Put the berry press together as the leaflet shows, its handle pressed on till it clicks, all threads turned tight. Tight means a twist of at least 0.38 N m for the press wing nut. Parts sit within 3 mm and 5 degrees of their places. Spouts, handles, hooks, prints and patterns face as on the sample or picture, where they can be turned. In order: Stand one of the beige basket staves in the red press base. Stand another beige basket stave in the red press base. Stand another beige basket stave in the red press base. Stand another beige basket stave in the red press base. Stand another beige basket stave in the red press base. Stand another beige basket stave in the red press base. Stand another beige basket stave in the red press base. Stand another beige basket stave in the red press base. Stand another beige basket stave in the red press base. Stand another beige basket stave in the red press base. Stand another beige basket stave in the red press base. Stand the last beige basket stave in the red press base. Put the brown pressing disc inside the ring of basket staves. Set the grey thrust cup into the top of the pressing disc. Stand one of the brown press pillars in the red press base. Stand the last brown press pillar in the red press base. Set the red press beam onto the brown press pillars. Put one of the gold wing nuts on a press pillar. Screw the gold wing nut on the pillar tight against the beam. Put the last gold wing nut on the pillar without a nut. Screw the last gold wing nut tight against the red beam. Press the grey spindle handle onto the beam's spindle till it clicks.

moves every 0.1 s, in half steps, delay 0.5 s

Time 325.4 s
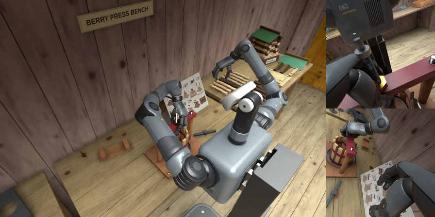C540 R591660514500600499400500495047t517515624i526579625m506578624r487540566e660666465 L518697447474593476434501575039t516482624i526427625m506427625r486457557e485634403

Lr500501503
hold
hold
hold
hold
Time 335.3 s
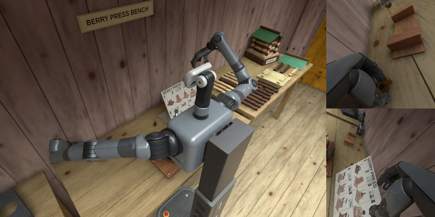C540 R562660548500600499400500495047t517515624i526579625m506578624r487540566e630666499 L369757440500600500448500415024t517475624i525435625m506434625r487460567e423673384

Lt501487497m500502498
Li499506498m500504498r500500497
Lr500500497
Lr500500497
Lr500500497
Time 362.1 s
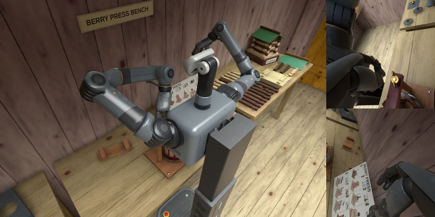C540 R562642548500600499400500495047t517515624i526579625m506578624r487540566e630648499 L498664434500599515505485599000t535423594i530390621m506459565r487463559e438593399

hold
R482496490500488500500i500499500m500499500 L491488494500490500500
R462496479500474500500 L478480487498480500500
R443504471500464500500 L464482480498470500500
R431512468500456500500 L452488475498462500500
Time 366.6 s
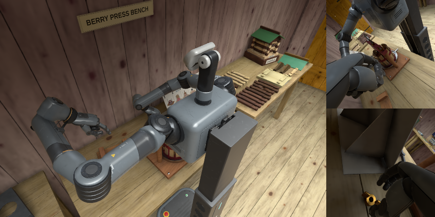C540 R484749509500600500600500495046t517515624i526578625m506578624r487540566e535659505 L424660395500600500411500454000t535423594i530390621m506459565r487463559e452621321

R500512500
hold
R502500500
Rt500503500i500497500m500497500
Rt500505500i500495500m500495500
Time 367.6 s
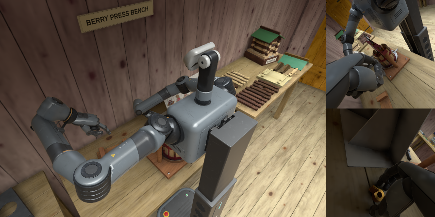C540 R483757509500600500600500496041t517517624i526575625m506575624r487540566e533664501 L424660395500600500411500454000t535423594i530390621m506459565r487463559e452621321

Rt500506499i499494499m500495500
Rt500506499i499494499m500495500
Rt500501500i500499500m500495500
R500500500m500499500
Rt501506499i500497499m500499499
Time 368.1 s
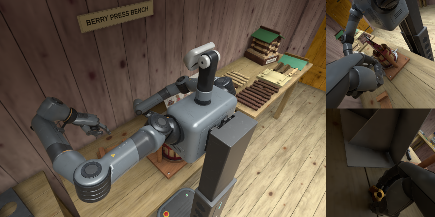C540 R483756509500600500600500496026t517524624i525565625m506567624r487540566e533664501 L424660395500600500411500454000t535423594i530390621m506459565r487463559e452621321

Rt501512497i500495498m500497498r500500497
Rt501511497
Rt501511498i500494499m500495499r500500497
Rt501510498r500500497
Rm500495498r500500497
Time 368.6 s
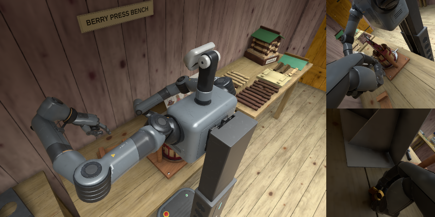C540 R483756509500600500600500496021t517525624i525563625m506563625r487540566e533664501 L424660395500600500411500454000t535423594i530390621m506459565r487463559e452621321

Rt501511497r500500497
Rr500500497
R500498500t501512497i499493498m500495498
R500486500r500501498
R500470500
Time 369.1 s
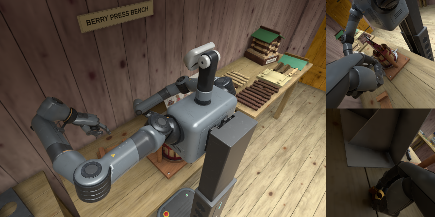C540 R483756509500600500600500496019t516527624i525563625m506563625r487540561e533664501 L424660395500600500411500454000t535423594i530390621m506459565r487463559e452621321

R500456500r500501499e508468520
R500444502m500494498r500501499
R500438500t502513497r500501499
R500438500t502514497i499492498r500501499
R500460500500500500500
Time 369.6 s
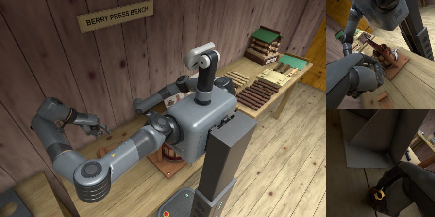C540 R483753509500600500600500495019t516527624i525563625m506563624r487541558e534662503 L424660395500600500411500454000t535423594i530390621m506459565r487463559e452621321

R500486500
hold
hold
B496500500
R500500500 B484500500
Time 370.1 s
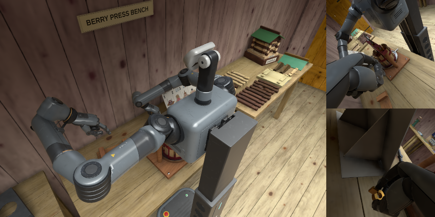C540 R483739509500600500600500496019t516527624i525563625m506563625r486543556e537654508 L424660395500600500411500454000t535423594i530390621m506459565r487463559e452621321

B468500500
B456500501
B450500501
B451500501
B459500501
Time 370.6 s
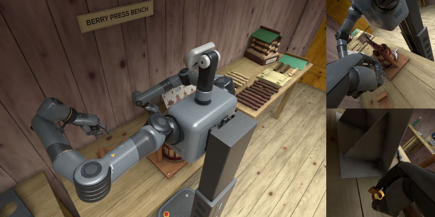C540 R484740508500600500600500496019t516527624i525563625m506563625r486543556e539654506 L424661395501600500411500454000t535423594i530390621m506459565r487463559e454621319

B473500501
hold
hold
hold
hold
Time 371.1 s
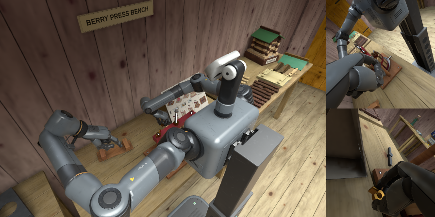C540 R502738487499600501600501496019t516527624i525563625m506563625r486543556e555654487 L443660373500600501411500454000t535423594i530390621m506459565r487463559e470621300

hold
hold
hold
hold
R497498503
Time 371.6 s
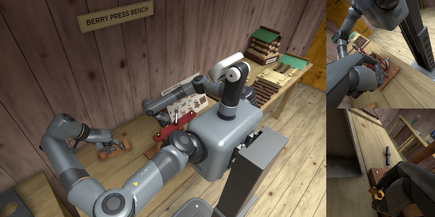C540 R502740487500600500600500496019t516527624i525563625m506563625r486543556e556654486 L442661374501600500411500454000t535423594i530390621m506459565r487463559e472621298

R500476500
R505450497
R509416496e518446522
R516392493e521418527
R527380490e527396526
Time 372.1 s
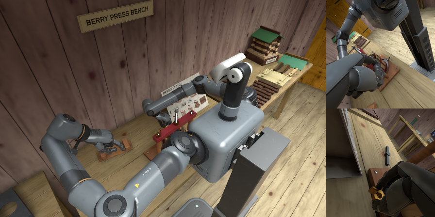C540 R502739486500600500600500496019t516527624i525563625m506563625r486543556e556654486 L443660373500600500411500454000t535423594i530390621m506459565r487463559e472621298

R540378484498502498500e542396522
R554380477e551402518
R570392470498502498500e561406511
R581400467498502498500e570416507
R592412463e583436506
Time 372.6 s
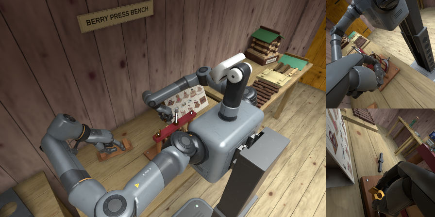C540 R506716485499600501600501496019t516527624i525563625m506563625r486543556e562637492 L443660373500600500411500454000t535423594i530390621m506459565r487463559e472621298

R599424460498502498500e589450503
R599438460e590460500
R581470467e568476497
R557504476
R527524488
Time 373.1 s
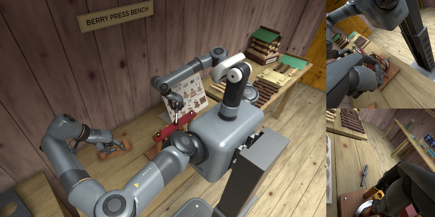C540 R525688477500600500600500495019t516527624i525563625m506563625r486543556e580613495 L443660372501600500411500454000t535423594i530390621m506459565r487463559e472621298

R507532497
R500522502
hold
hold
hold
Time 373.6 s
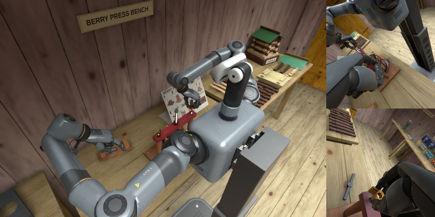C540 R544682469500600500600500494019t516527624i525563625m506563625r486543556e596608495 L443660372500600500411500454000t535423594i530390621m506459565r487463559e472621298

hold
R499500496
R499502496500500498500
R501502496
hold
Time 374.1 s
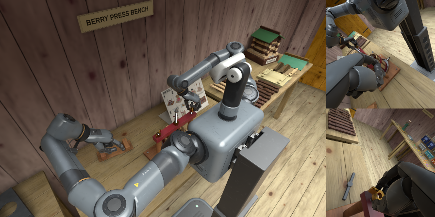C540 R544685469501600500600499494019t516527624i525563625m506563625r486543556e596610495 L443660372500600500411500454000t535423594i530390621m506459565r487463559e472621298

hold
hold
R500500500
R500504502
R500508502500500502500
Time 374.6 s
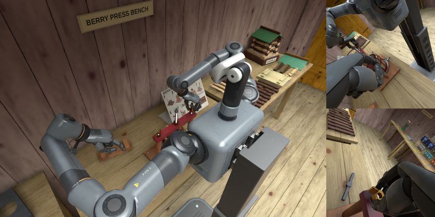C540 R544685468502600500600498494019t516527624i525563625m506563625r486543556e595610495 L443660373500600500411500454000t535423594i530390621m506459565r487463559e472621298

R500510500
R500512500
R500512500
R500510500
R500510500
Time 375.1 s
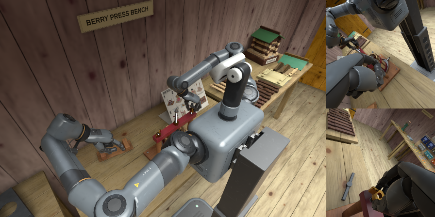C540 R544686469501600500600499494019t516527624i525563625m506563625r486543556e595610496 L443660373500600500411500454000t535423594i530390621m506459565r487463559e472621298

R500510500
R500506498
hold
R500506500
Ri499491497
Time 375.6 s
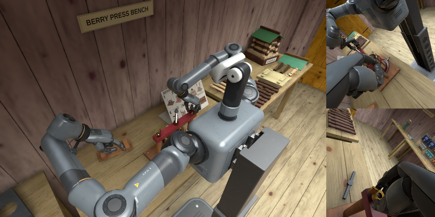C540 R544689469501600500600499494019t516527624i525563625m506563625r486543556e594612496 L443660373500600500411500454000t535423594i530390621m506459565r487463559e472621298

R500500500
hold
hold
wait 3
R500502498500546500500
R502502498500590500500
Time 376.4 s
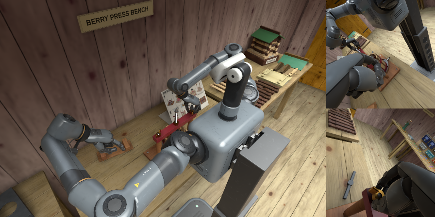C540 R544689469501600500600499494018t517527624i525562625m506563625r486543556e594612496 L443660373500600500411500454000t535423594i530390621m506459565r487463559e472621298

R502502498500606500500e548496496
R501502496500606500500
R501502496500608500500
R499502496500608500500
R498502498498608500500e585494476
R498502498498600502500
R498502498500562502500
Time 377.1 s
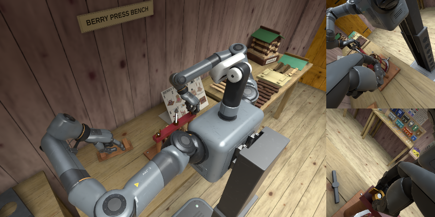C540 R544689468501600500571499429018t516527624i525562625m506563624r486543556e604612496 L443660373500600500411500454000t535423594i530390621m506459565r487463559e472621298

R498502498500524500500
hold
hold
R498500500
hold
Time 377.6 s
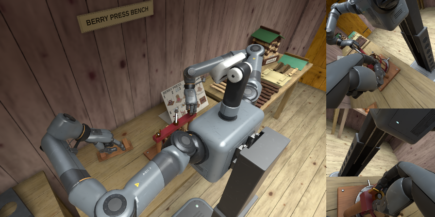C540 R544689467500600499492499400018t515527624i525561625m506563625r486543556e623612490 L443660373500600500411500454000t535423594i530390621m506459565r487463559e472621298

hold
hold
R498500500
hold
hold
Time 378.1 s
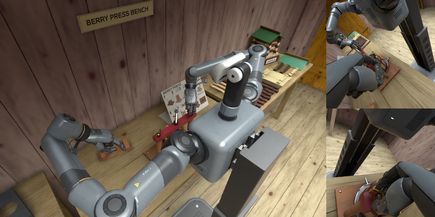C540 R544689467501600499490499401018t516527624i525561625m506562624r486543556e624612490 L443660373500600500411500454000t535423594i530390621m506459565r487463559e472621298

Rt504514496i499493497m500495498
Ri500494498
Rt502507499i500497499m500498499
Rt499500500i500499500m500501500
Rt499499500i500501500
Rt499499500i500501500m500502500
Rt500498500i500502500m500502500
Rt500497500i500503500m500504500
